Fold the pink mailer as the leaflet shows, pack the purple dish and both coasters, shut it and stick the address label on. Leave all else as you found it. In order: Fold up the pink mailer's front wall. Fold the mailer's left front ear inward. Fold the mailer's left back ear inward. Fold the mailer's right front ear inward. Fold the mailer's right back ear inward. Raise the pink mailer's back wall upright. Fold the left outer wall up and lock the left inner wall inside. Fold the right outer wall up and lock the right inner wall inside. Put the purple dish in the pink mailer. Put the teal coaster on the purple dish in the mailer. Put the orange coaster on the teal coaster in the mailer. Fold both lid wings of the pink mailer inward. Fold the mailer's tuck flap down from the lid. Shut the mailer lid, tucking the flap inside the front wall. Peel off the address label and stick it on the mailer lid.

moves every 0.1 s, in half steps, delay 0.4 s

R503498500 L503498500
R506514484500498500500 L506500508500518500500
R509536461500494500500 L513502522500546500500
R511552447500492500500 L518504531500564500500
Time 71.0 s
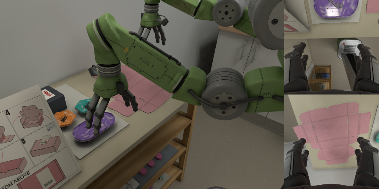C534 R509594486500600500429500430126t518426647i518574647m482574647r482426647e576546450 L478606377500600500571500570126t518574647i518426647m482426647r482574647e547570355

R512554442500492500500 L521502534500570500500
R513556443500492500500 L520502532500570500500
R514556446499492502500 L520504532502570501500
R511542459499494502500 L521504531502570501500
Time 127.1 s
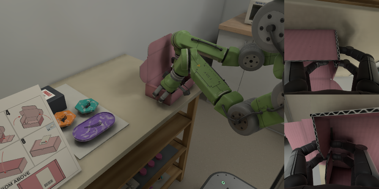C534 R553650503514598517438522425000t519489629i518504627m482507628r482492629e615595461 L522646457464590525438496421017t518515627i518481628m482486630r482514628e580605375

Ri499478483m499476482r499528475 Li500510495r500486493
Lt500495498i500510494m500518488r500485492
Lt500495497i500511494r500485491
Lm500519487r500484491
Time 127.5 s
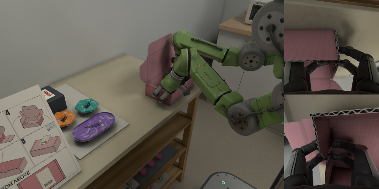C534 R553650503514598517438522425000t519489629i518504627m482507628r482492629e615595461 L522646457464590524438496421016t518514627i518482628m482486630r482514628e580605375

Lt500495497i500512493m500520486
Lr500483490
Lt500494497i500512493m500521485
Li500513492r500482489
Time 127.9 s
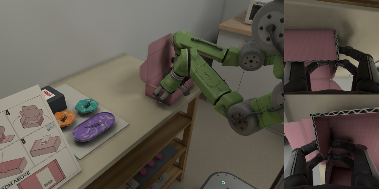C534 R553650503514598517438522425000t519489629i518504627m482507628r482492629e615595461 L522646457464590524438496421014t518513627i518483628m482487630r482514628e580605375

Lt500493496m500522484r500481489
Li500513492m500522483r500481488
Li500514491r500480487
Lt500492495m500523482
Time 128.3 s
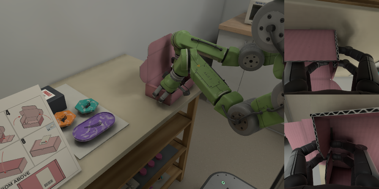C534 R553650503514598517438522425000t519489629i518504627m482507628r482492629e615595461 L522646457464590524438497421012t518513627i518485627m482487630r482513628e580605375

Li500515490m500524481r500479486
Li500515490
Lt500491495i500516490m500525480r500478486
Li500516489m500525479r500478485
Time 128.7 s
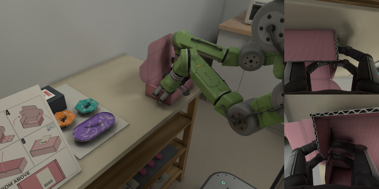C534 R553650503514598517438522425000t519489629i518504627m482507628r482492629e615595461 L522646457464590524439497421011t518512627i518485627m482488630r482513627e580605375

Lr500477485
Lt500491494i500516488m500526478
Rt500511492i500485490m500483490r500520485
Rt500503498i500496498m500495498r500506497
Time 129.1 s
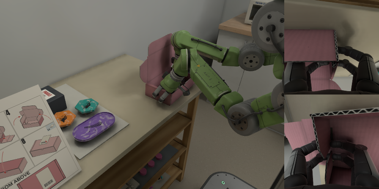C534 R553650503514598517438522425000t519489629i518504627m482507628r482492629e615595461 L522646457464590524439497421010t518512626i518486627m482488630r482513627e580605375

Rt500499500i500501500m500501500r500501500 Lt500491495
R503506500503502497500t500499500r500499500
Rt500498499i500502500m500502500r500499499
Rt500498500i500503501m500503501r500498500
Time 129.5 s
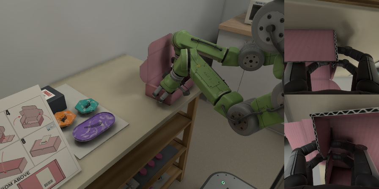C534 R553650503514598517438522425000t519488629i518504627m482507628r482492629e615595461 L522646457464590524439497421009t518512626i518486627m482488630r482512627e580605375

Rt500493500i500512502m500509502r500492500
Rt499493501i500517503m500514503r500489501 Lm500526477
Ri500518504m500516504r500492501
Ri500516504m500514504
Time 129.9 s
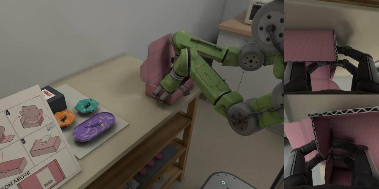C534 R554650503515597518438523425002t519486630i518505627m482508627r482490630e615595461 L522646457464590524438497421009t518512626i518487627m482488630r482512627e580605375

Ri500513503m500512503 Li500516489
hold
R503494497t500497500i500512503m500512503r500497500
R503454497t500492500i500517502m500517502r500492500
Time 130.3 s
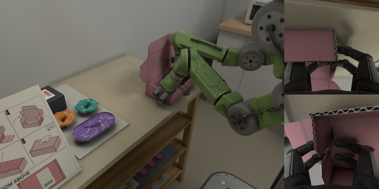C534 R554650503515597518437523426021t518479630i518516628m482516629r482481630e615595461 L522646457464590524438496421009t518512626i518487627m482489630r482512627e580605375

R501416496t500495500i500511502m500511502r500495500
R494406492497500503500t500493501i500503500m500503500r500492500 Li500512492r500479486
R485420484490500507500t500492506i500502505m500503505r500489506
R472446474484500515500t500488513i500507513m500507513r500485514
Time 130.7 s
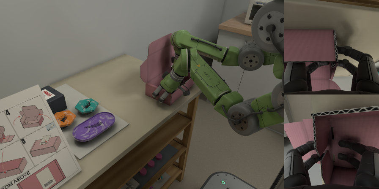C534 R554649503515597518437523426032t518478630i518526630m482525630r482479631e615595461 L522646457464590524439497421009t518512626i518487627m482489630r482512627e580605375

R462468465478498521500t500485514i500511514m500512514r500484514
R456482459475498523500t500490509m500508509
R453486456475498526500t500496503r500495503
R452490455474498528500
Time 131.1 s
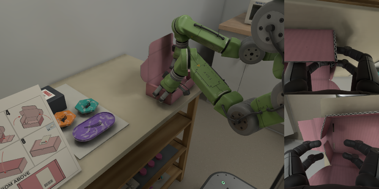C534 R552632501512598515437519425052t518468633i518536633m482535633r482469632e613587462 L522646457464590524438496421006t518511626i518489626m482490629r482511627e580605375

R452492452475498523500
R446500447479498519500t500498500 Lr500479485
R440510441486498515500
R434518433 Li500512493
